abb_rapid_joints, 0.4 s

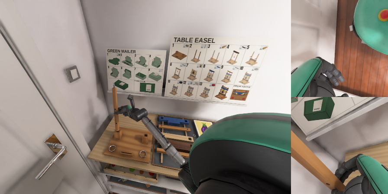R joints 10 14 -4 102 17 -46 87, 601 -198 1013, 61 69 -38, 65 -71 -25, 15, tips 15 31 124, 24 60 126, 7 62 126, -10 43 56, -22 42 51. L joints -12 9 5 33 -2 -25 -4, 4 360 482, -68 16 -72, -73 -9 67, 25, tips 15 -27 124, 21 -67 126, 4 -66 125, -12 -68 122, -27 -70 109. Torso joints 371. Base. Head -36 31. Camera 84 -53 1451, 68 -50 -53, -59 -81 1
T_ROB_R: MoveAbsJ [10.1,14.0,-3.8,101.8,16.8,-46.2,86.6], vmax, fine, tool0;
T_ROB_R: g_MoveTo 15.2;
T_ROB_R: Set_thumb [14.6,30.8,124.4];
T_ROB_R: Set_index [24.4,60.5,125.8];
T_ROB_R: Set_middle [6.8,61.6,125.5];
T_ROB_R: Set_ring [-10.3,42.7,55.6];
T_ROB_R: Set_little [-21.9,41.5,51.2];
T_ROB_L: MoveAbsJ [-12.1,9.4,5.4,32.8,-1.6,-25.2,-4.1], vmax, fine, tool0;
T_ROB_L: g_MoveTo 25.0;
T_ROB_L: Set_thumb [15.2,-26.7,124.3];
T_ROB_L: Set_index [20.9,-66.8,125.7];
T_ROB_L: Set_middle [4.2,-66.5,124.9];
T_ROB_L: Set_ring [-12.4,-67.6,121.7];
T_ROB_L: Set_little [-27.4,-69.6,109.0];
Set_torso [370.6];
Set_base [0.0,0.0,0.0];
Set_head [-35.9,31.0];

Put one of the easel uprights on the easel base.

T_ROB_R: MoveAbsJ [9.6,13.7,-3.9,100.6,16.7,-44.6,86.2], vmax, fine, tool0;
T_ROB_R: g_MoveTo 0.5;
T_ROB_R: Set_thumb [17.6,45.8,120.4];
T_ROB_R: Set_index [23.0,53.0,123.5];
T_ROB_R: Set_middle [6.3,54.7,122.6];
T_ROB_R: Set_ring [-10.6,42.2,55.9];
T_ROB_R: Set_little [-21.2,40.6,52.0];
T_ROB_L: g_MoveTo 25.2;
T_ROB_L: Set_thumb [15.4,-26.4,124.3];
T_ROB_L: Set_index [20.9,-66.7,124.9];
T_ROB_L: Set_middle [4.1,-65.8,124.9];
T_ROB_L: Set_little [-27.3,-70.2,109.2];
Set_base [0.0,0.1,0.0];
Set_head [-35.8,31.1];
